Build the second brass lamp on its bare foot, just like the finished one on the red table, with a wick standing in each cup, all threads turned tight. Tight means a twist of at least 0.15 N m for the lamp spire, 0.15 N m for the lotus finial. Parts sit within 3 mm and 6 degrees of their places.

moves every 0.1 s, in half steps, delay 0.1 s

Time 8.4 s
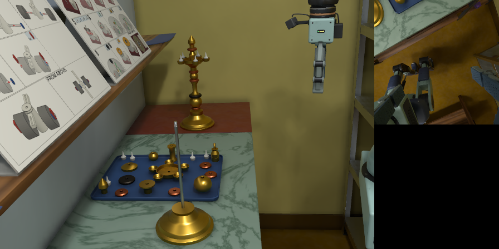C520 R584575510500600499534501594138e611475432

hold
B500499500
B501496500
B501493500
B502489500
B502486500
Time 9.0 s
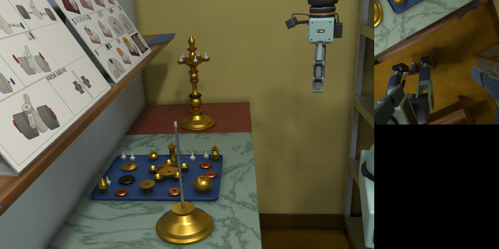C520 R584575512500600499534501594138e611475435

B503482500
B503479500
B504476499
B504474499
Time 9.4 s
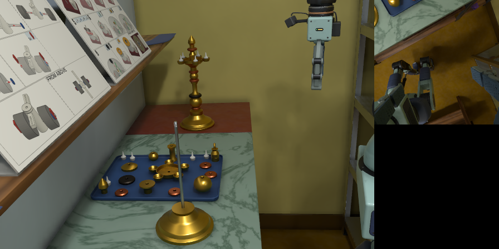C520 R585575520500600499534501594138e613475444

B505471500
B505468500
B506467499
B506465499
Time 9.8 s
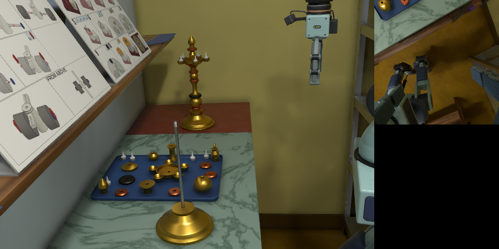C520 R588575533500600499534501594138e616475457

B506463500
B506462500
B506462500
B506461499
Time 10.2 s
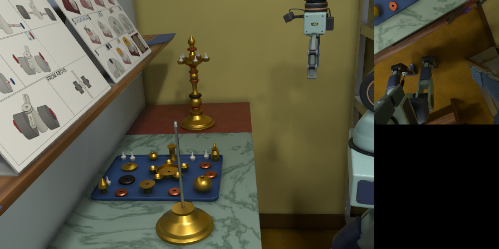C520 R591575549500600499534501594138e619475474

B506461499
B506462499
B506462500
B506463500
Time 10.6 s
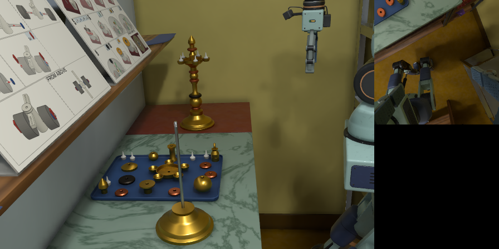C520 R594575566500600499534501594138e622475491

B506465500
B506466499
B505468499
B505470500
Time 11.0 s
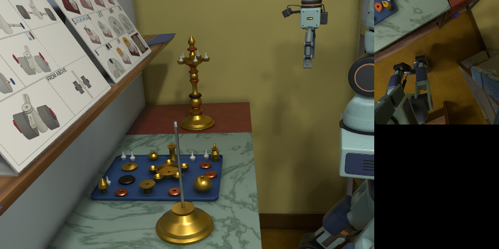C520 R597575581500600499534501594138e625475505

B505472500
B504474500
B503478500
B503481500
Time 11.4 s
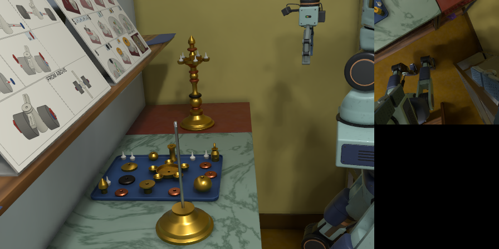C520 R600575593500600499534501594138e627475517

B503484499
B502488499
B502491500
B501494500
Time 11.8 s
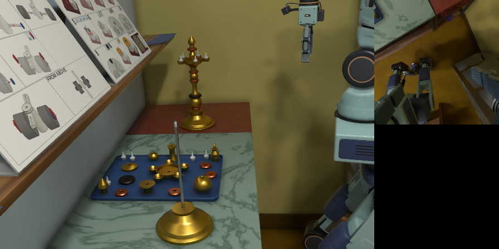C520 R601575600500600499534501594138e628475522

hold
hold
hold
hold
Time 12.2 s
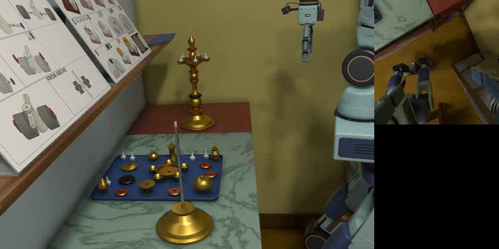C520 R601575601500600499534501594138e628475523

hold
R476500504502504504500
R446502509504510508500
R418504513506516512500
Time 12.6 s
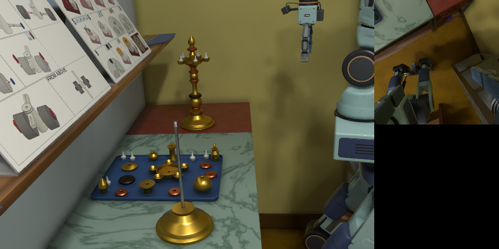C520 R598575601498600500537501593138e627475524

R402504516508520514500
R394502516508520516500
R390502514510520518500
R388502514510522520500
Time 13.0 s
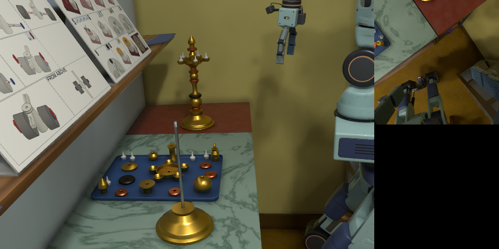C520 R577576605489599507550500587138e621475527

R390504512510524520500
R390504512512524520500
R388504510514524518500
R390502506516526520500
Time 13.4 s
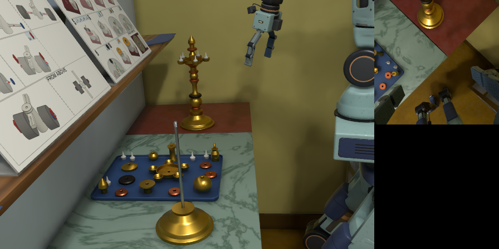C520 R553577608479596518565500576138e614475529

R394502502518528520500
R402502498520528518500
R412502494520528518500
R422504487520528518500
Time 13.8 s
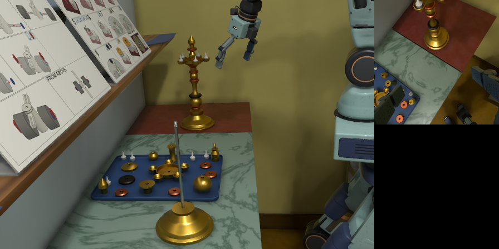C520 R531577608473589536579499561138e607476530

R434502481520526516500
R444504473522526514500
R455504469522528514500
R469504467522530512500
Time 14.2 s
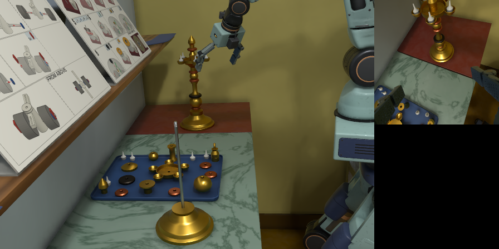C520 R518579604474580555590499543138e599477527

R479502462522528510500
R491502458522528510500
R499502458522526508500
R503502466516520506500
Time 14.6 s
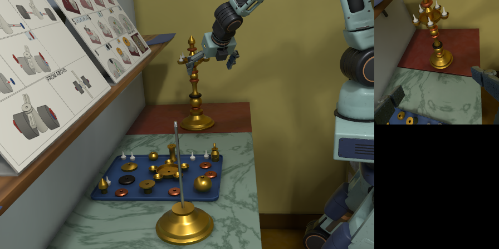C520 R514579595483567572597500524138e591479521

R502502476510514504500
R502502488506508502500
R500500496
hold
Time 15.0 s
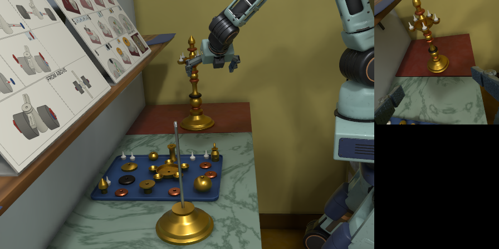C520 R514579591488561578599500515138e588480519

hold
R498514492496492498496
R492530480494482498488
R484542472492472498500
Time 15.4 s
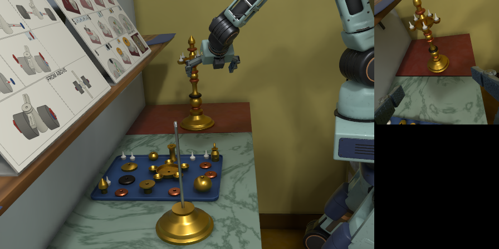C520 R514581590485563576598500519132e589480519

R473552464490466496491
R463556465490466496500
R455558463488464496490
R447560463488462494500
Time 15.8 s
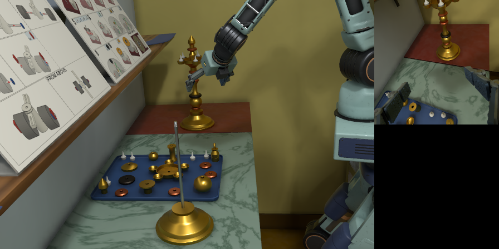C520 R507592583469568566591500542116e586481519

R439556465490462494490e456520493
R427558467490462492500e444526491
R421556467490464492490e438532499
R415556472490464492500
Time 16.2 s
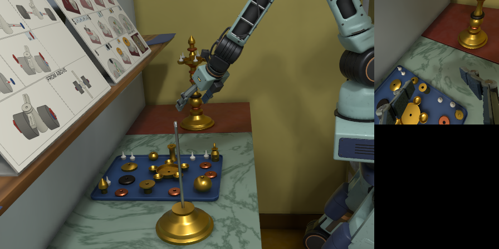C520 R493605575457575550575499566101e574487518

R407556472492464492491
R403552472494464492500e439544543
R406548474494466492491
R408546478494468494500
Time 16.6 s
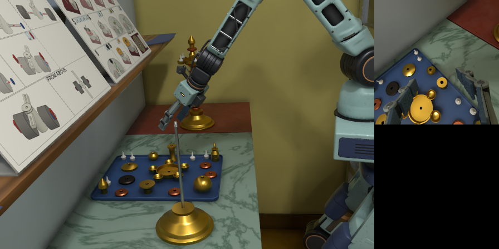C520 R474618569451580534556499583086e561496528

R402548478494466492491
R404550474494464492500
R412544480494468492495
R432534485496476494500
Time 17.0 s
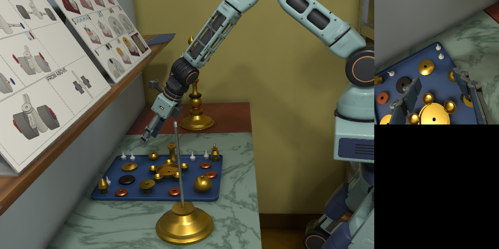C520 R453629563451585518533499594071e552513553

R452524489498482498500
R476512494498490500500
hold
hold
